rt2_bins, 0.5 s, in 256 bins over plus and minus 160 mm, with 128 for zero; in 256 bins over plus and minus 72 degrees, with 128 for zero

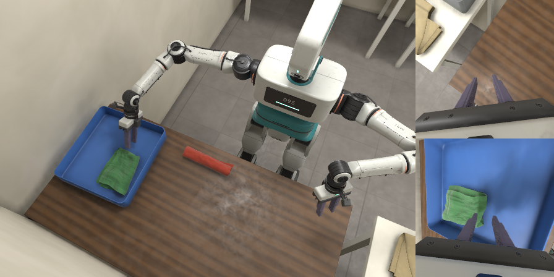R 480 -630 75, 42 1 -91, -90 -5 -42, 44. L 425 297 175, 18 18 -97, 69 -72 0, 45. Base. Camera 917 47 1371, -42 -23 -87, -45 89 -2

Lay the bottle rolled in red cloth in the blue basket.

0 105 175 167 128 148 126 167 128 128 128 128 128 128 166 128 128 128
